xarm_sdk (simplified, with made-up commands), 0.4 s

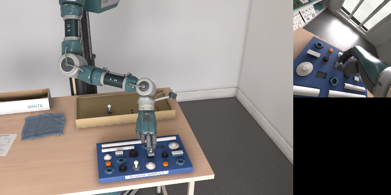R 541 -339 814, 1 1 -100, 53 -85 -1, 8, tips 15 35 125, 24 57 125, 6 60 126, -10 43 55, -22 42 51. Base. Camera 1059 -1209 1600, -46 74 -49, 85 52 0
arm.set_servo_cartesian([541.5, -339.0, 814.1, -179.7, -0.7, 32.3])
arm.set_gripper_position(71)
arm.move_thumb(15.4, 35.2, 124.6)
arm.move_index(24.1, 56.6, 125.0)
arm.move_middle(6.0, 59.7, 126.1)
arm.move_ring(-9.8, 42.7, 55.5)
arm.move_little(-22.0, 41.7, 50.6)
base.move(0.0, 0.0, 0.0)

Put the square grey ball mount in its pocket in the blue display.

arm.set_servo_cartesian([541.8, -338.4, 810.5, -179.6, -0.6, 32.0])
arm.set_gripper_position(0)
arm.move_thumb(15.4, 44.2, 121.6)
arm.move_index(23.1, 53.6, 124.0)
arm.move_middle(6.0, 53.2, 123.1)
arm.move_ring(-10.0, 42.3, 56.0)
arm.move_little(-21.3, 41.0, 51.1)
base.move(-0.2, 0.2, 0.0)
